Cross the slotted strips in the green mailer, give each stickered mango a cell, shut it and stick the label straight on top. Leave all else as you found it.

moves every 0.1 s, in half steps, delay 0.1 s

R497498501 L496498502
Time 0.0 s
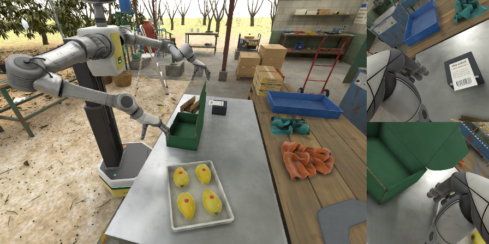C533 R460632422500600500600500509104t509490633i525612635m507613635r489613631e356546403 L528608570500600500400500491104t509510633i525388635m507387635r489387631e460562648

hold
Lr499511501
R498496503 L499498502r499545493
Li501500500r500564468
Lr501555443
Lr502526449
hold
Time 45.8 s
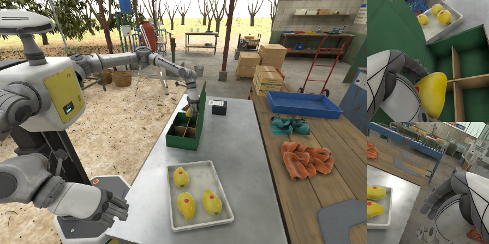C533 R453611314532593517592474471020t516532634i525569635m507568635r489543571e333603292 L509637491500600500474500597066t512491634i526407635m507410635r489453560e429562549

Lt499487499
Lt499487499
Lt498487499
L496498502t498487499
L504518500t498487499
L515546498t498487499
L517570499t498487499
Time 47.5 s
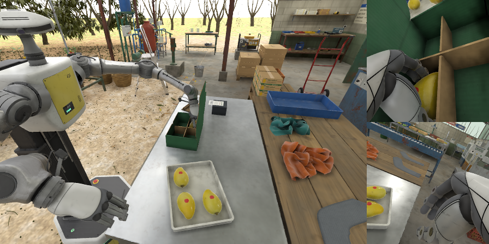C533 R453611314532593517592474471020t516532634i525569635m507568635r489543571e333604292 L513664490500600500474500597070t511493634i526405635m507409635r489453560e433580540

Lt500502500i500497500m500498500
Lt499503500i500496500m500496500
Lt500503500i500498500m500497500
hold
Li500502500
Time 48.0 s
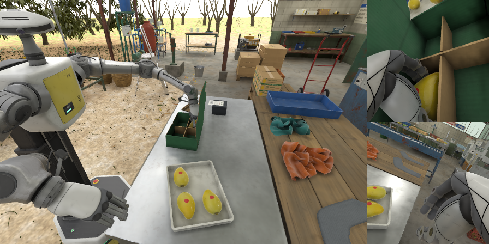C533 R453611314532593517592474471020t516532634i525569635m507568635r489543571e333604292 L513663490500600500474500597077t511496634i526402635m507405635r489453560e433580540

Lm500501500
Lt500499500
hold
hold
L497472501
L497444501t500499500
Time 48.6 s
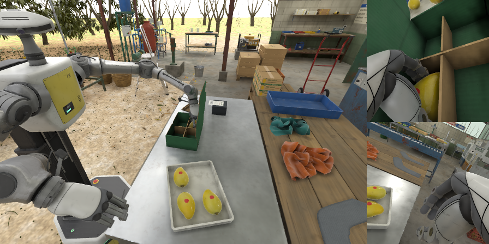C533 R453611314532593517592474471020t516532634i525569635m507568635r489543571e333604292 L513663490500600500474500597076t511497634i526403635m507406635r489453560e433579540

L497418501
L489414498t500501500i500499500m500497500r500501503e497442517
Re506498499 L470424491500496500500t499504500i500495500m500493500r500502506e488438530
L446444485500494500500t499506500i500493500m500491500r500503507e478440543
L417470474500490500500r500502507
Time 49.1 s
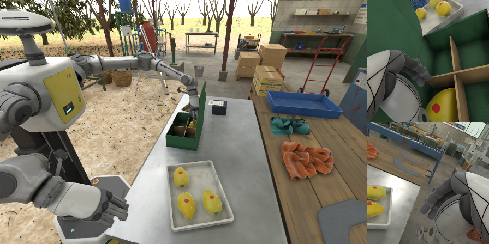C533 R453611314532593517592474471020t516532634i525569635m507568635r489543571e333603292 L510644488500600500472500596081t511498634i526401636m507401635r489455564e429564549

L399486461500486500500r500501505
L398496441499482502500
L408496424499480502500r500500502
L427496412499478502500e514446466
L447496403499478502500e515510479
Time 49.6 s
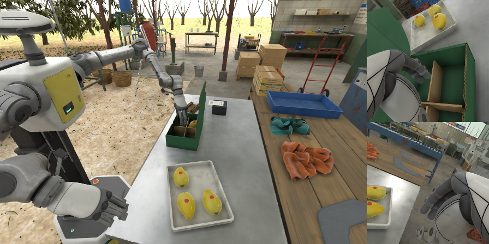C533 R453611314532593517592474471020t516532634i525569635m507568635r489543571e333603292 L486641474501600501459499591090t510502634i526397635m507397635r489456571e426545551

L462496399497476501500e519568488
L468496388497472501500e527588479
L469492375497470498500e538582450
L468494365498470499500
L471494362498468499500
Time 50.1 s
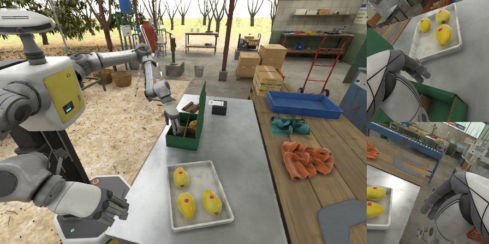C533 R453611314532593517592474471020t516532634i525569635m507568635r489543571e333604292 L477641445500600500439499579090t510502634i526397635m507397635r489456571e434563541

L479490362498468499500
L490494364498470499500e540532372
L514494367498472499500
L537494372499474497500
L555496388501478498500
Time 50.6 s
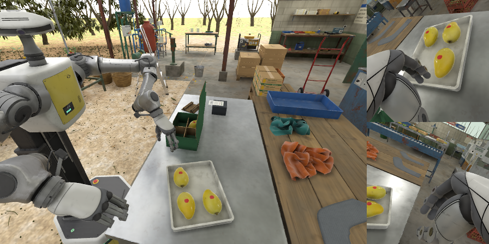C533 R453611314532593517592474471020t516532634i525569635m507568635r489543571e333603292 L476639409499600500420500560090t510502634i526397635m507396635r489456571e443571508

L565494406499482497500e501504381
L558494433499486497500
L542496458498492499500
L522498483498496499500
hold
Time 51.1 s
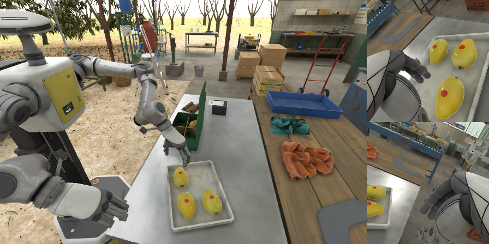C533 R453611314532593517592474471020t516532634i525569635m507568635r489543571e333603292 L489638389499600500413499549090t510502634i526396635m507396635r489456571e442572487

hold
hold
L499498502
hold
L505502492500498500500
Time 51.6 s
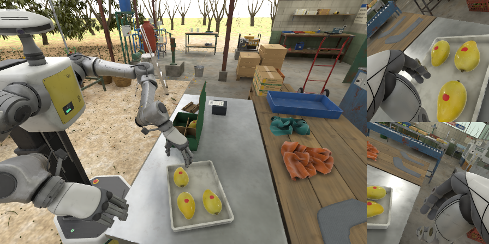C533 R453611314532593517592474471020t516532634i525569635m507568635r489543571e333603292 L490638389500600500413500549090t510502634i526397635m507396635r489456571e442572487

L514512473500492500500
L518532464500490500500
L512556472499490497500
L506576487499494497500e485552460
L501588498e483556475
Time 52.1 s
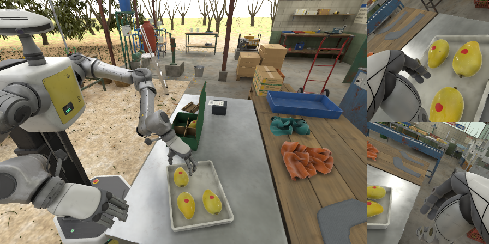C533 R453611314532593517592474471020t516532634i525569635m507568635r489543571e333603292 L493650382500600500410499543090t510502634i526396635m507396635r489456571e439580476

L499578502e483552478
L498560503
L496536502
hold
hold
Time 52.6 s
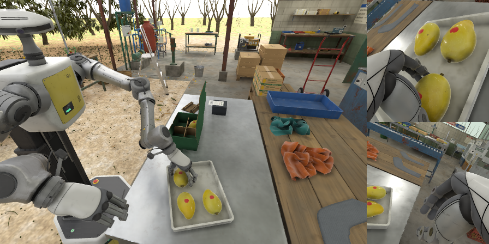C533 R453611314532593517592474471020t516532634i525569635m507568635r489543571e333603292 L493664382500600500410500543090t510502634i526396635m507396635r489456571e437589473

L499498502
Lt501496500i499503500m500503500
Lt501492500i499507500m500507500
Lt502490500i500510500m500510500
Lt502489500i500511500m500511500
Lt500501500i500511500m500511500
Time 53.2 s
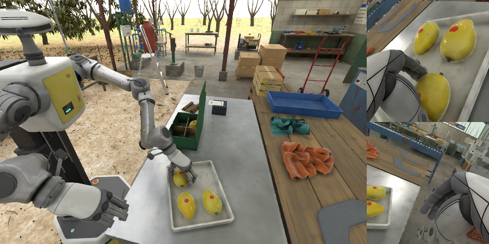C533 R453611314532593517592474471020t516532634i525569635m507568635r489543571e333603292 L494664382500600500410500543074t511495634i526404635m507404635r489456571e437589473

Li500499500m500511500
Lt500495501i500501500m500499500
Lt501486500i499501500m500498499r500500498
Lt502479500i499506500m500499499r500500497
Lt501484499i499507500m499504499r500500497
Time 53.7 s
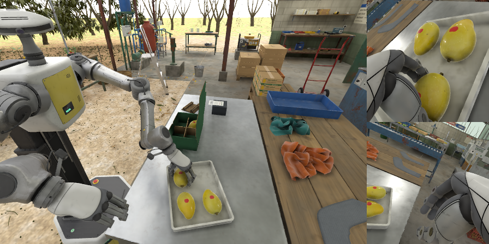C533 R453611314532593517592474471020t516532634i525569635m507568635r489543571e333603292 L494664382500600500410500543070t511493634i526405635m507409635r489456570e437589473

Lt501487499i499510500m499507499r500500497
Lt500488499r500500497
Lt500488500r500500497
Lt500488500r500500497
Lt500487500r500499497
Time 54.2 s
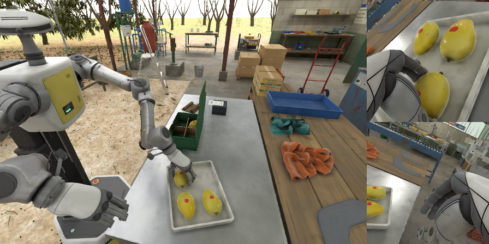C533 R453611314532593517592474471020t516532634i525569635m507568635r489543571e333603292 L494664382500600500410500543066t512491634i525406635m506411635r489456565e437589473

Lt500487499i500508500m500504499r500499497
Lt500487499r500499497
L498496503t499487499
Lt499488500m500504500r500499498
Lt499488500
Lt499488500r500498499
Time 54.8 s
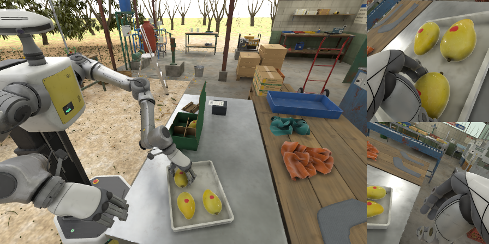C533 R453611314532593517592474471020t516532634i525569635m507568635r489543571e333603292 L494664382500600500410500543066t512491634i526406635m507411635r489455561e437589473

Lt499488499
L496492502t499488499
L496472502t499488499
L498446503t499488499
L496424507500502500500t499488499
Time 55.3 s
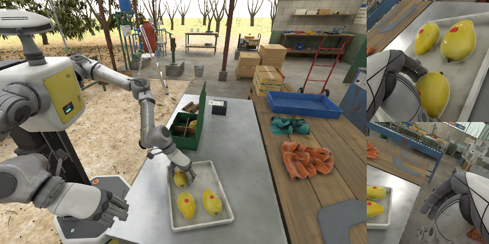C533 R453611314532593517592474471020t516532634i525569635m507568635r489543571e333603292 L494660382500600500410500543066t512490634i526406635m507411635r489453560e438586475

L493414515500504500500t499488499e517442525
L490418536500510500500t498488499
L487428563500518500500t498488499
L482438593501528503500t498488499
L480446612501534503500t498488499e509450626
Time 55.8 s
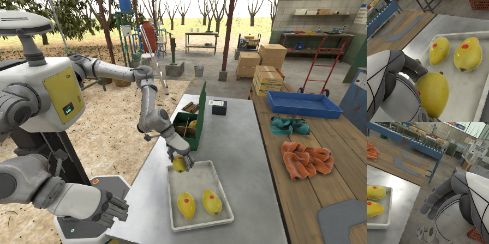C533 R453611314532593517592474471020t516532634i525569635m507568635r489543571e333603292 L492641391501600500414501551066t512490634i526406635m507411635r489453560e443573493

L483454626500538500500t498488499e500446637
L489460632500540500500t498488499e488446634
L498474635501542503500t498488499e478450623
L514478633501544503500t498488499
L530500634501544503500t498488499
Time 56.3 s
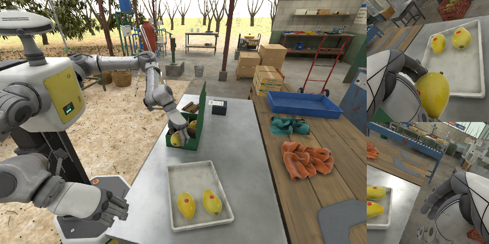C533 R453611314532593517592474471020t516532634i525569635m507568635r489543571e333604292 L490632423501600500437501578066t512490634i526406635m507411635r489453560e439560526

L542508630501544503500t498488499
L548516619502540501500t498488500
L546518604500536500500t497488500m501504499
L535516580499528502500t497488499
L522510556499518502500t497488499
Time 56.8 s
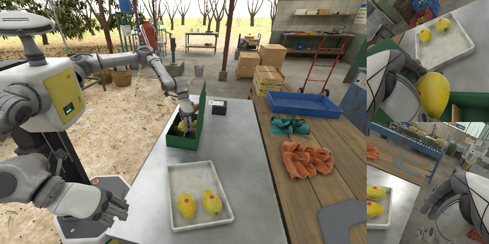C533 R453611314532593517592474471020t516532634i525569635m507568635r489543571e333604291 L501636453500600500468501595066t512491634i526406635m507411635r489453560e435563538

L509504527500510500500t497488499
Lt497488499
L497496501503500499500t497488499
Lt497488499
Lt497488499
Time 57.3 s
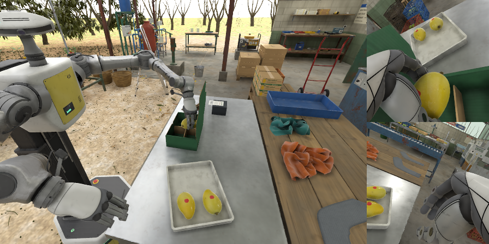C533 R453611314532593517592474471020t516532634i525569635m507568635r489543571e333604292 L503637458500600500474500597066t512490634i526406635m508411635r489453560e435565539

L498498503t497488499
Lt497488499
L498498503t497488499
L499498502t497488499
L499498502t497488499
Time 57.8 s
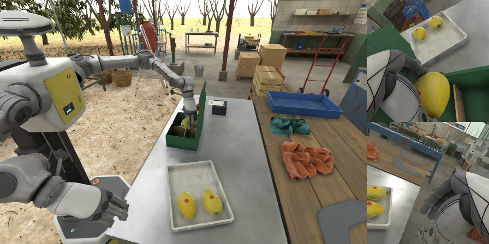C533 R453611314532593517592474471020t516532634i525569635m507568635r489543571e333603291 L503637458500600500474500597066t512490634i526406635m508411635r489453560e435565539

Lt497488499
Lt497488499
Lt497488499
L503510502t497488499
L514536500t497488499
L519562500t497488499e514546466
L514578500t497488499e511552467
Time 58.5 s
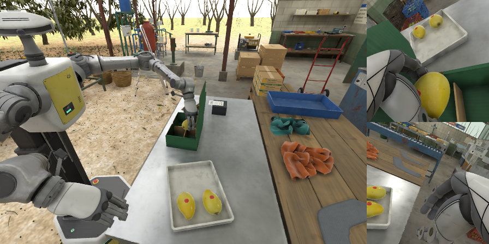C533 R453611314532593517592474471020t516532634i525569635m507568635r489543571e333603292 L505642458500600500474500597066t512490634i526406635m508411635r489453560e436570535

L506582501t497488499e504552474
L499582502t497488499e499554478
L497562501t497488499e501544479
L496542502t497488499e500530486
L497520501t498494500i499504500m500502500
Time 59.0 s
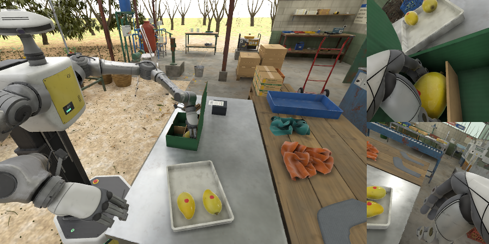C533 R453611314532593517592474471020t516532634i525569635m507568635r489543571e333603292 L507662458500600500474500597066t512490634i526406635m508411635r489453560e436582531

Lt500499500i500500501m500501500
L497498501t500501500i500499500m500499500
Lm500499500
Lt500501500i500499500m500499500
Li500499500m500499500
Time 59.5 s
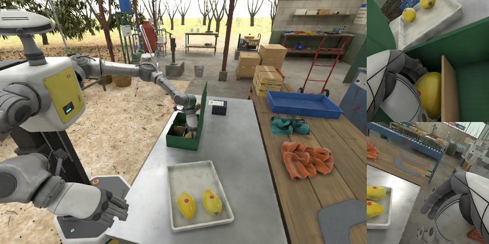C533 R453611314532593517592474471020t516532634i525569635m507568635r489543571e333603292 L507664458500600500474500597071t511493634i527404636m508409635r489453560e436582530

Lt500503500i500496500m500496500
Li500497500
Li500498500
Li500501500
Li500502500
Li500502500
hold
Lt500499500i500501500
